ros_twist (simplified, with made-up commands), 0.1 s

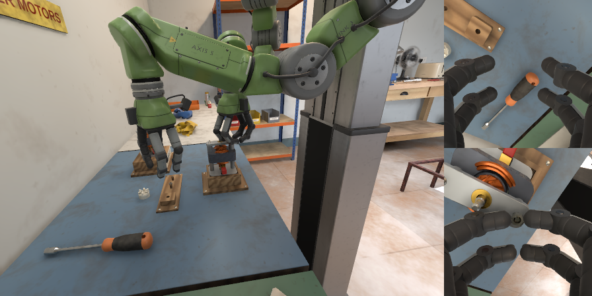R 221 29 962, 0 0 -100, -86 -50 0, 10, tips 18 -13 131, 18 13 131, -18 9 130, -18 -9 130. L 411 175 981, 0 0 -100, -54 84 0, 45, tips 18 30 146, 18 -31 147, -18 -30 146, -18 30 147. Base. Camera 311 593 1174, -8 -93 -37, -99 11 -6

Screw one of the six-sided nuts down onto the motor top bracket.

right_twist: {linear: {x: 0.000, y: 0.000, z: 0.000}, angular: {x: 0.00, y: 0.00, z: 0.00}}
right_gripper: {position: 0.015}
right_thumb: {thumb_x: 0.000, thumb_y: -0.021, thumb_z: 0.000}
right_index: {index_x: 0.000, index_y: 0.000, index_z: 0.000}
right_middle: {middle_x: 0.000, middle_y: 0.000, middle_z: 0.000}
right_ring: {ring_x: 0.000, ring_y: 0.000, ring_z: 0.000}
left_twist: {linear: {x: 0.000, y: 0.000, z: 0.000}, angular: {x: 0.00, y: 0.00, z: 0.00}}
left_gripper: {position: 0.045}
left_thumb: {thumb_x: 0.000, thumb_y: 0.000, thumb_z: 0.000}
left_index: {index_x: 0.000, index_y: 0.000, index_z: 0.000}
left_middle: {middle_x: 0.000, middle_y: 0.000, middle_z: 0.000}
left_ring: {ring_x: 0.000, ring_y: 0.000, ring_z: 0.000}
cmd_vel: {linear: {x: 0.000, y: 0.000}, angular: {z: 0.00}}
